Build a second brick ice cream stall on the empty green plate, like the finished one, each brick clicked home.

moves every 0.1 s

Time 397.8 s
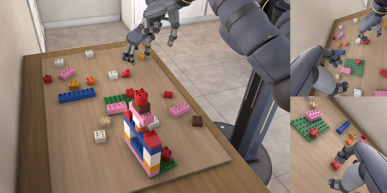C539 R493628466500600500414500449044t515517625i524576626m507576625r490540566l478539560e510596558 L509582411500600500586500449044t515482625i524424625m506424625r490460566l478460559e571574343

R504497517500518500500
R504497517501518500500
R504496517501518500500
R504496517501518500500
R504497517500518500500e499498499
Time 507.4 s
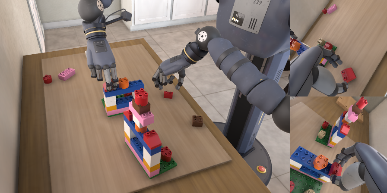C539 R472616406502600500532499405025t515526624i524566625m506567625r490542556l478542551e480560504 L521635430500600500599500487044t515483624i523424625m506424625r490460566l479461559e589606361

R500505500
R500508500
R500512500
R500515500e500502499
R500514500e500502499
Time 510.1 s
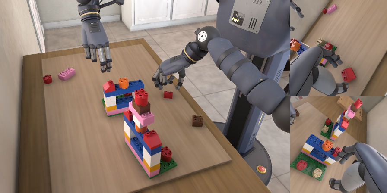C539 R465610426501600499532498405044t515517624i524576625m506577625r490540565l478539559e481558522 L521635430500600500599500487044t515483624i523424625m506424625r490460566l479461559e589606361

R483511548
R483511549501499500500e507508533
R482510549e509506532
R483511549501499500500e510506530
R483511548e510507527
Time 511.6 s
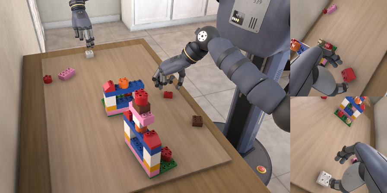C539 R437628500500600499537499407044t515517624i524576625m506577625r490540566l479539559e493568557 L521635430500600500599500487044t515483624i523424625m506424625r490460566l479461559e589605361

R496520509
R499511502
R500503500
hold
hold
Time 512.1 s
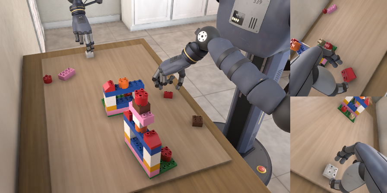C539 R435635505500600500537500407044t515517624i524576625m506577625r490540566l479539559e492570557 L521635430500600500599500487044t515483624i523424625m506424625r490460566l479461559e589605361

R500505499
R499509499
R500512499
R500513499
R500512500
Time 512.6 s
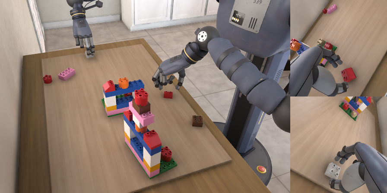C539 R435640504500600500537500407044t515517624i524576625m506577625r490540566l479539559e492571556 L521635430500600500599500487044t515483624i523424625m506424625r490460566l479461559e589605361

R500510500
hold
hold
hold
hold
R500500500t500504500i500496500m500497500
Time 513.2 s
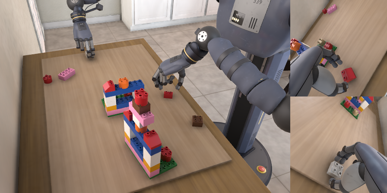C539 R435642504500600500537500407044t515517624i524576625m506577625r490540566l479539559e491572555 L521635430500600500599500487044t515483624i523424625m506424625r490460566l479461559e589605361

Rt500505500i500495500m500496500
Ri500495500m500496500
Rt500504500i500495500m500496500
Rt500504500i500495500m500496500
Ri500495500m500496500
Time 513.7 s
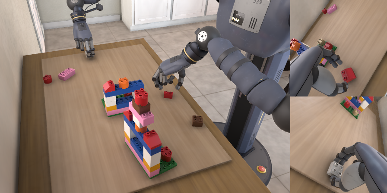C539 R435642504500600500537500407031t515523624i524569625m506571625r490540566l479539559e491572555 L521635430500600500599500487044t515483624i523424625m506424625r490460566l479461559e589605361

Rt500501500i500497500m500496500
Rt500499500i499500500m500496501
Rt501506499i499496499m500498500
Rt502522494i498489497m500493497r500501498l500500498
Rt504535487i498483494m499487493r500500497
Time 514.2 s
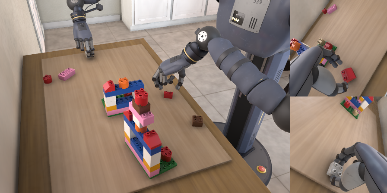C539 R435642504500600500537500407028t515524624i524567625m506568626r490540566l479539559e491572555 L521635430500600500599500487044t515483624i523424625m506424625r490460566l479461559e589605361

Rt504537485i498480493m499484492r500500497l501500497
R501499499m499483493r500500497
R502492496i497480493r500500497l501501498
R505485490r500500497l500501498
R511483477r500500497l500500498
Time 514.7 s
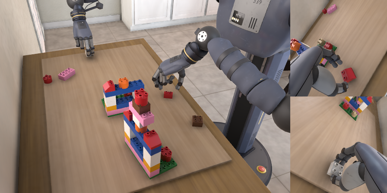C539 R436640503500600500537500407025t515526624i524566625m506567625r490540561l479540555e492571556 L521635430500600500599500487044t515483624i523424625m506424625r490460566l479461559e589605361

R517484466l500500498e502492503
R520483458r500501497l500501498e499491499
R521482456e497492496
R522482455
R522482455r499501499l500501498
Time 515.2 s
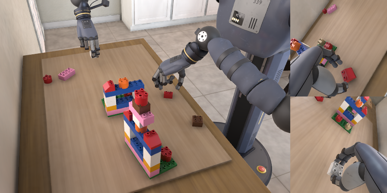C539 R447630481500600500537500407025t515526624i523566625m505567625r490541557l479541552e491567554 L521635430500600500599500487044t515483624i523424625m506424625r490460566l479461559e589606361

R522482455
R522482456
R522483455500501500500r500502499e492491483
R521482455e491489480
R521482455e490489476
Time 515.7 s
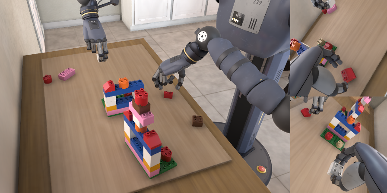C539 R459621457500600501536501407025t515526624i523566625m505567625r490543556l478542551e487564545 L521635430500600500599500487044t515483624i523424625m506424625r490460566l479461559e589606361

R521483456e491490476
R522483456e491491473
R522482455499500500500e492489471
R522482455
R521483456
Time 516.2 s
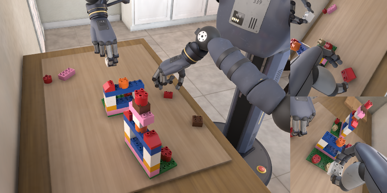C539 R471611433500600500536500407025t515526624i523566625m505567625r490543556l478542550e482558529 L521635430500600500599500487044t515483624i523424625m506424625r490460566l479461559e589606361

R521483456
R521485457e498486465
R519493462
R514501470
R508509483
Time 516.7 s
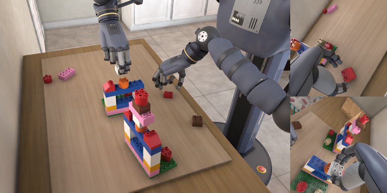C539 R482606412500600500536500407025t515526624i523566625m505567625r490543556l478542550e481553511 L521635430500600500599500487044t515483624i523424625m506424625r490460566l479461559e589606361

R503512494t503536485
R501509500
R500504501
R500501500500501500500
hold
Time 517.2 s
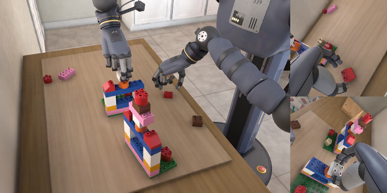C539 R482610410500600500536500407025t514526624i523566625m505567625r490543556l478542550e481555510 L521635430500600500599500487044t515483624i523424625m506424625r490460566l479461559e589606361

hold
hold
R500501500500501499500
R500502500500503497500
R500503500
R500502500
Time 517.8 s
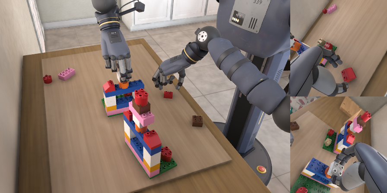C539 R483611410503600500533499405025t514526624i523566625m505567625r490543556l478542550e481556510 L521635430500600500599500487044t515483624i523424625m506424625r490460566l479461559e589606361

R500502500
R501503500
R501505500
R500507500 L500501500
R500511500 L500505500
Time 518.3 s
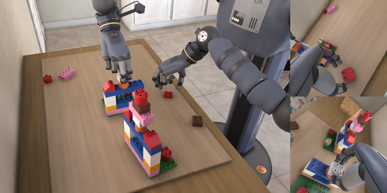C539 R483612410503600500532499405025t514526624i523566625m505567625r490543556l478542550e480556510 L521635430500600500599500487044t515483624i523424625m506424625r490460566l479461559e589606361

R500515500 L500509500500499500500
R500514500 L499512500
L499514500
R500509500 L499513499
R500506500 L499511499
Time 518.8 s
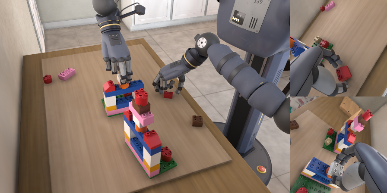C539 R483612410502600499532498405025t514526624i523566625m505567624r490543556l478542550e480557510 L521641431500600500599500488044t515483624i523424625m506424625r490460566l479461559e591609362

R500506500 L498506499
hold
hold
hold
R500503500t504528490i499485495m500488495 Lt500496500i500504500m500503500
R500500500500500500500t501510498i500495499m500496499e501495502 Lt500495500m500504500
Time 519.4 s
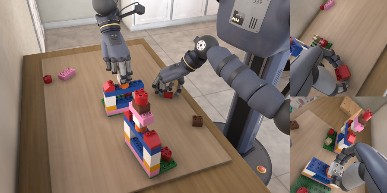C539 R483612410502600500532499405026t514526624i523566625m505567624r490543556l478542550e480557510 L521643430500600500599500488041t515481624i523426625m506425625r490460566l479461559e591609362

R500499500t500499500i500501500m500501500e501494502 Li500504500m500504500
Rt500498500i499502500m500502500e500499500 Lt500496500i500504500m500504500
Rt500497500i499503500m500503500 Lt500497500i500504500m500504500
R500499500t500497500i500504500m500504500 Lt500496500i500504500m500504500
R500498500t500492500i501508500m500508500r500498504l500498504 Lt500496500i500504500m500504500
